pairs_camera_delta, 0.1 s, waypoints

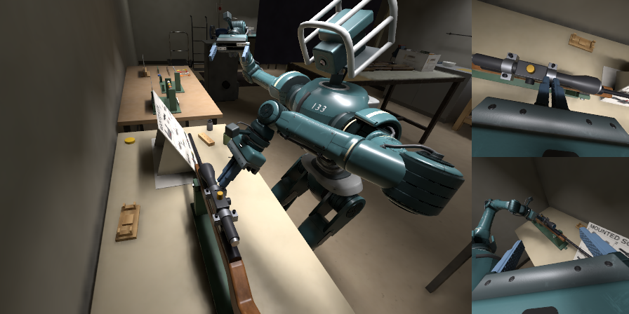R -30 -360 827, -19 80 -57, -98 -10 18, 110. L -32 62 597, -58 77 27, -34 -54 77, 7. Base. Camera 629, 7 -83 -55

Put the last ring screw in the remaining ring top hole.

R: position x=+0 y=+0 z=+0 | L: position x=-1 y=+8 z=+4 rotation rx=+0.1 ry=-0.4 rz=+0.1 grip=-7 | base forward=-1 left=-1 turn_left=+0.0
